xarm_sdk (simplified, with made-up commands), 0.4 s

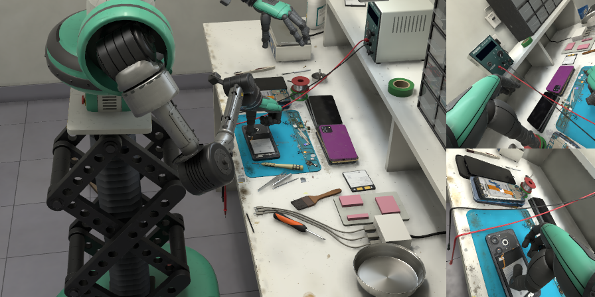R 359 87 795, 1 0 -100, 75 66 0, 21, tips 16 22 107, 17 72 108, 6 44 74, -10 40 66, -22 39 59. L 446 241 974, 25 -18 -95, -77 55 -31, 96, tips 15 12 123, 21 -106 124, 4 -106 125, -13 -107 122, -28 -104 102. Base. Camera 75 -1509 1888, 9 81 -58, 99 -12 -1
right.set_servo_cartesian([358.9, 86.8, 794.5, 179.8, 0.5, 131.2])
right.set_gripper_position(185)
right.move_thumb(16.3, 21.8, 106.7)
right.move_index(16.7, 71.7, 108.2)
right.move_middle(6.4, 43.6, 73.8)
right.move_ring(-10.1, 40.3, 66.1)
right.move_little(-21.7, 39.4, 59.4)
left.set_servo_cartesian([445.6, 241.3, 974.2, -162.1, 0.1, -125.6])
left.set_gripper_position(850)
left.move_thumb(15.1, 12.0, 123.1)
left.move_index(21.1, -105.7, 124.2)
left.move_middle(4.0, -106.2, 125.3)
left.move_ring(-12.5, -106.9, 121.5)
left.move_little(-28.1, -104.4, 102.2)
base.move(0.0, 0.0, 0.0)

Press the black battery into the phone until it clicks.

right.set_servo_cartesian([361.0, 69.3, 796.1, 180.0, 0.3, 163.7])
right.set_gripper_position(186)
right.move_thumb(15.9, 22.5, 107.2)
right.move_index(16.7, 71.9, 107.5)
right.move_middle(6.4, 43.8, 73.2)
right.move_ring(-10.2, 40.6, 65.8)
right.move_little(-21.5, 39.4, 59.4)
left.set_servo_cartesian([445.6, 241.7, 973.8, -162.1, 0.1, -125.5])
left.move_index(21.1, -105.6, 124.2)
left.move_middle(3.9, -106.2, 125.3)
base.move(-0.2, 0.0, 0.0)
